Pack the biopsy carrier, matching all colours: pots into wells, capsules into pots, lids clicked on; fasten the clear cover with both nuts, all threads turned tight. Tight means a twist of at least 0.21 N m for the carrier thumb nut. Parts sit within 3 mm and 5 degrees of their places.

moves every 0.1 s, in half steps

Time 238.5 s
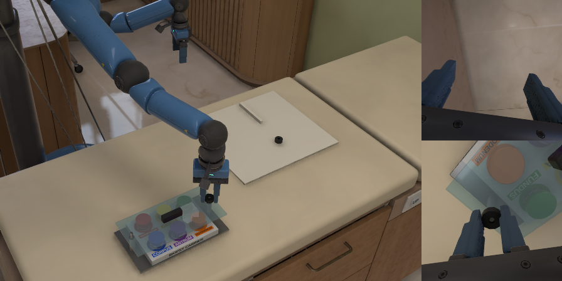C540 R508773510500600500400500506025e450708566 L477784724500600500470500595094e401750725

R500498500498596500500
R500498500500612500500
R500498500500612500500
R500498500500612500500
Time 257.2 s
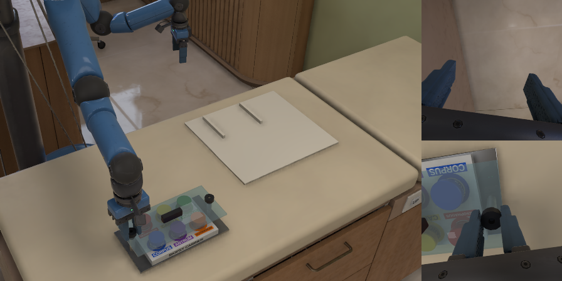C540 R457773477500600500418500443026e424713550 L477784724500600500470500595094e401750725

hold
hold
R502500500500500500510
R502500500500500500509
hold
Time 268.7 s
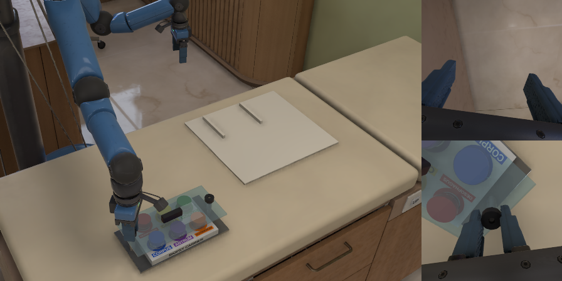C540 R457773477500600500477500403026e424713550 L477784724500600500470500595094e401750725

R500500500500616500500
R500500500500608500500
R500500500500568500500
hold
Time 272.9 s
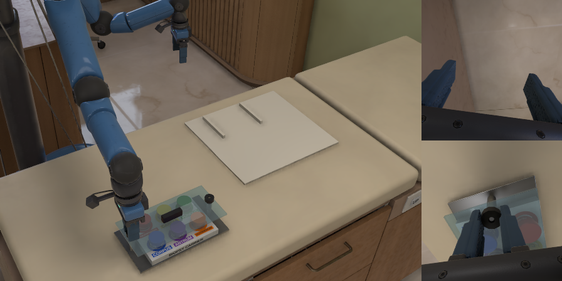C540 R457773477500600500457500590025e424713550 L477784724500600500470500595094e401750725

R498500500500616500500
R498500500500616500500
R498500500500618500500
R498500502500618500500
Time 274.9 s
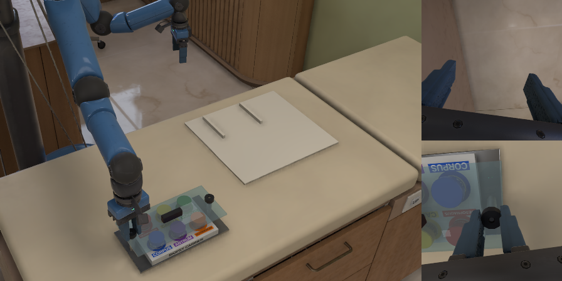C540 R457773477500600500420500440025e424713550 L477784724500600500470500595094e401750725

hold
hold
R500500500500500500510
hold
hold
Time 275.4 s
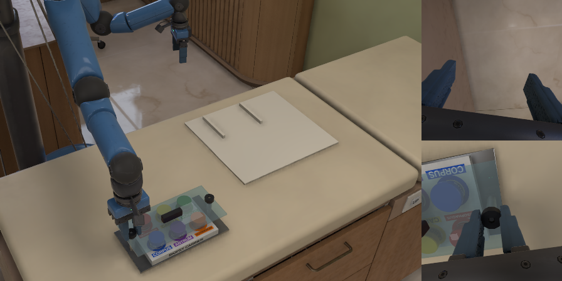C540 R457773477500600500417500444025e424713550 L477784724500600500470500595094e401750725

hold
hold
hold
R500498500500492500500
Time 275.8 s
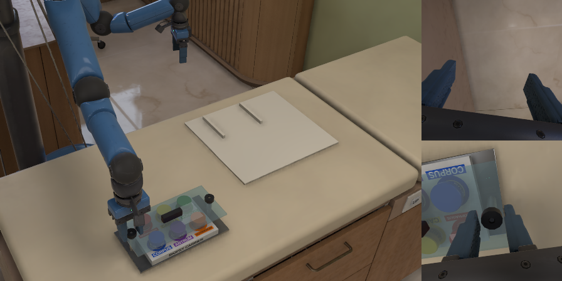C540 R457773477500600500417500444035e424713550 L477784724500600500470500595094e401750725

R500498500500454500500
R500500500500412500500
R500500500500394500500
R500500500500392500500
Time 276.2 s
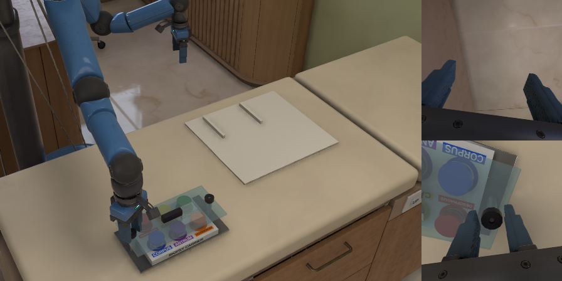C540 R457773477500600500460500408035e424713550 L477784724500600500470500595094e401750725

R500498500500392500500
R500498500502392500500
R500500502500392500500
R498500500500392500500
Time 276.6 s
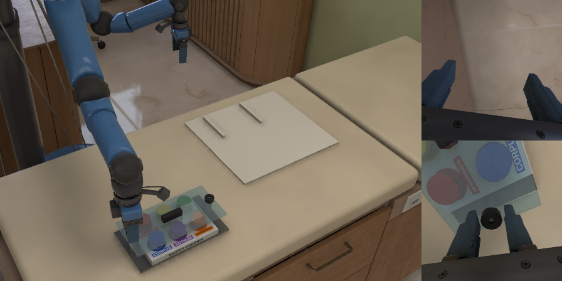C540 R457773477500600500541500409035e424713550 L477784724500600500470500595094e401750725

R498500500500390500500
R500498500500390500500
R500500502500392500500
R500498500500392500500
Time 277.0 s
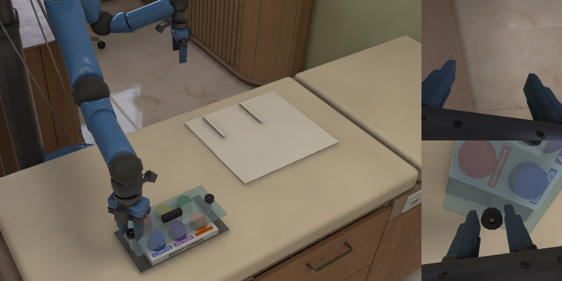C540 R457773477500600500595500470035e424713550 L477784724500600500470500595094e401750725

R500498500500392500500
R500498500500392500500
R500500500500392500500
R498500500500392500500
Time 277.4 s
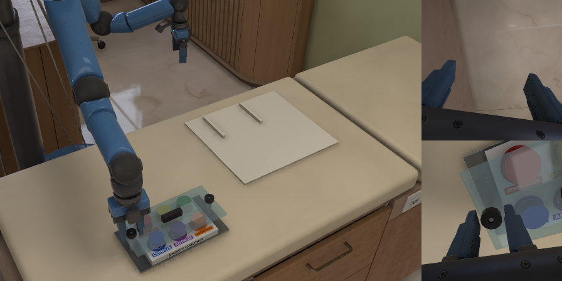C540 R457773477500600500587500550035e424713550 L477784724500600500470500595094e401750725

R498498500500392500500
R500498500500392500500
R500500500500390500500
R500500500500390500500
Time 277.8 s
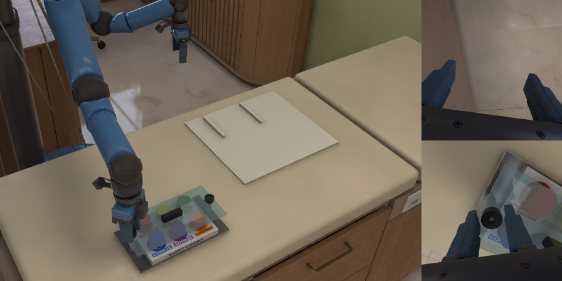C540 R457773477500600500520500598035e424712550 L477784724500600500470500595094e401750725

R500498500500392500500
R500498500500392500500
R500500500500392500500
R500500500498392500500
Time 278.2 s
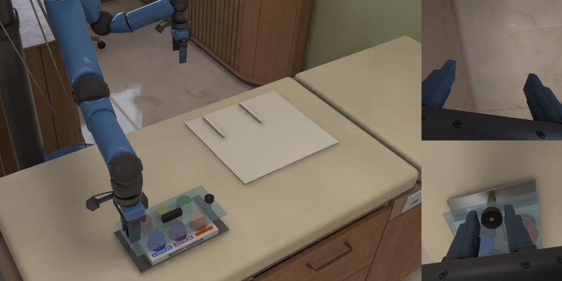C540 R457773477500600500441500581035e424712549 L477784724500600500470500595094e401750725

R500498500498392500500
R500498502500398500482
R500498500500438500500
R500500500500480500500
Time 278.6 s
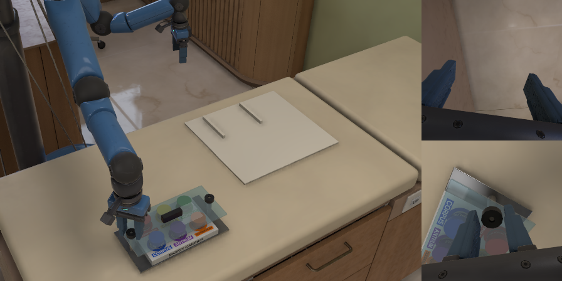C540 R457772477500600500403500525028e424713550 L477784724500600500470500595094e401750725

hold
R500500500
hold
hold
R500500500500500500490
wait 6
R500500500500548500500
R500500500500596500500
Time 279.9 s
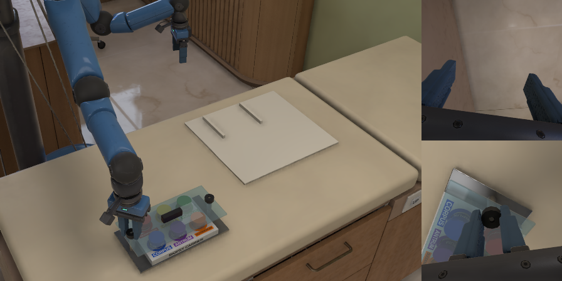C540 R457772477500600500408500538025e424713550 L477784724500600500470500595094e401750725

R500500500500612500500
R500500500500614500500
R500500500500614500500
R500500500500614500500
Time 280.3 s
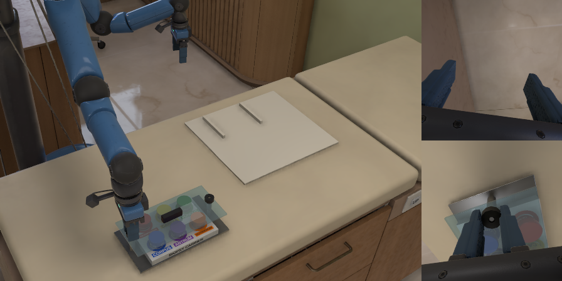C540 R457772477500600500470500595025e424712550 L477784724500600500470500595094e401750725

R500500500500614500500
R500500500500614500500
R500500500500614500500
R500500500500612500500
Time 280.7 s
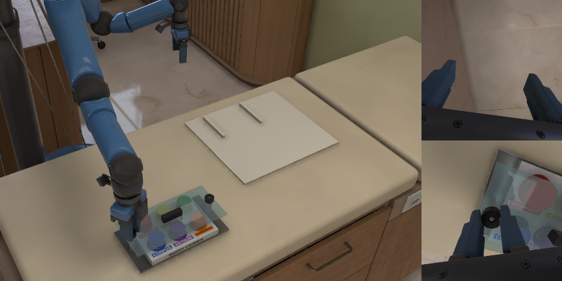C540 R457773477500600500554500584025e424712550 L477784724500600500470500595094e401750725

R500500500500614500500
R500500502500614500500
R500500502500614500500
R500500502500614500500
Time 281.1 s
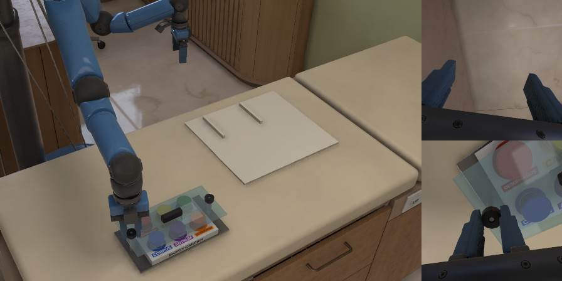C540 R457773477500600500599500512025e424712550 L477784724500600500470500595094e401750725

R500500502500614500500
R500500500500614500500
R500500500500612500500
R500500500500612500500
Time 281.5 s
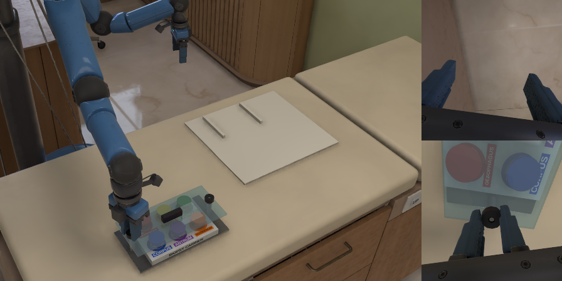C540 R457773477500600500573500432025e424712550 L477784724500600500470500595094e401750725

R500500502500614500500
R500500502500614500500
R500500502500614500500
R500500500500606500500
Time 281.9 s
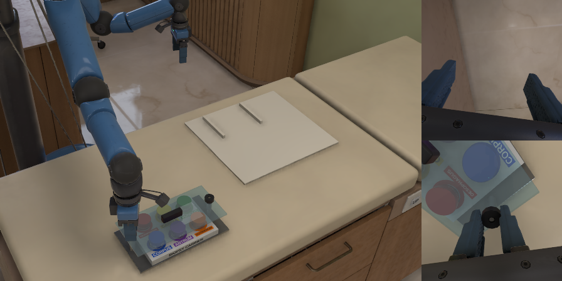C540 R457773477500600500495500400025e424713550 L477784724500600500470500595094e401750725

R500500500500566500500
R500500500500524500500
hold
hold
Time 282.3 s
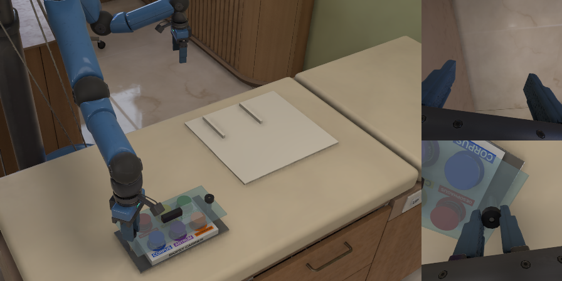C540 R457773477500600500467500405025e424713550 L477784724500600500470500595094e401750725

R500500500500504500513
hold
hold
hold
hold
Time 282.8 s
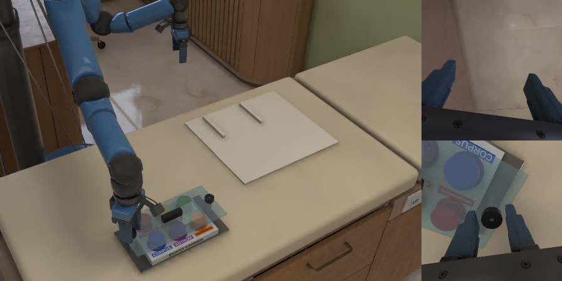C540 R457773477500600500466500406038e424713550 L477784724500600500470500595094e401750725

hold
hold
hold
R500476502
R500452502500500500522
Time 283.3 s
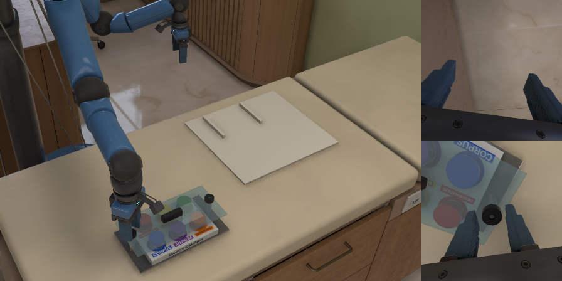C540 R457769477500600500466500406038e424713550 L477784724500600500470500595094e401750725

R500434500
R500426500
R500434500
R500452500
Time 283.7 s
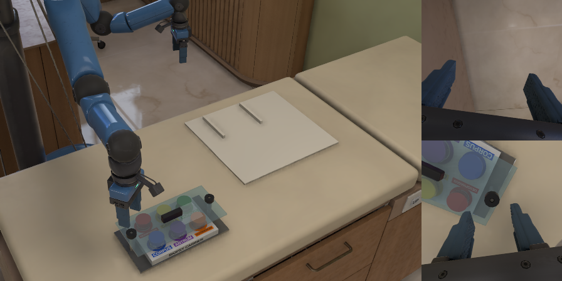C540 R457755477500600500466500406058e424711549 L477784724500600500470500595094e401750725

R500474500
hold
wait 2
R498498500
hold
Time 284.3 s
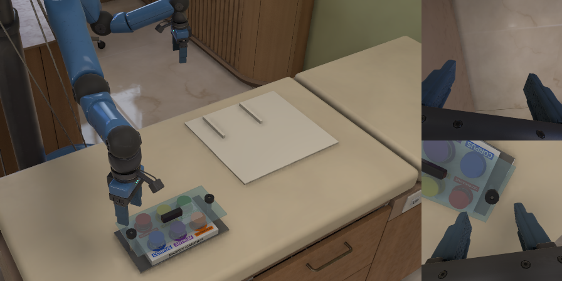C540 R457753477500600500466500406060e425710549 L477784724500600500470500595094e401750725

hold
R500500500
hold
hold
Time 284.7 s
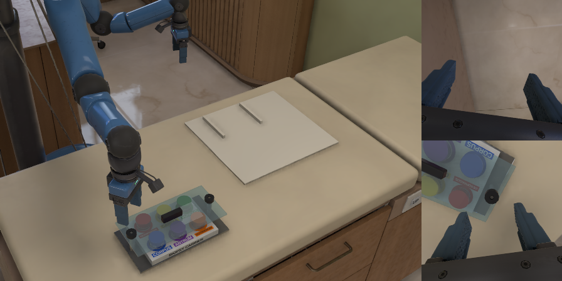C540 R457753477500600500466500406060e425710549 L477784724500600500470500595094e401750725

hold
hold
hold
hold
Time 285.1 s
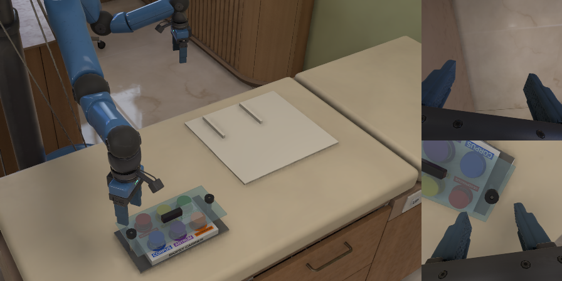C540 R457753477500600500466500406060e425710549 L477784724500600500470500595094e401750725

done
